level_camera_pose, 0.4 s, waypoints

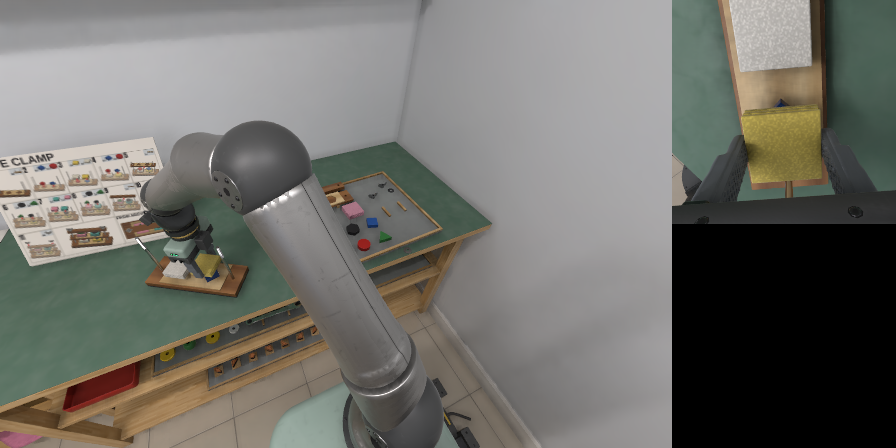R -340 556 401, 0 100 0, 14 0 99, 57. Base. Camera 1393, 0 72 70, 100 0 0
R415639350500600500514500599057 B500500500

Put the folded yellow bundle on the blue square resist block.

R415641350500600500514500599049
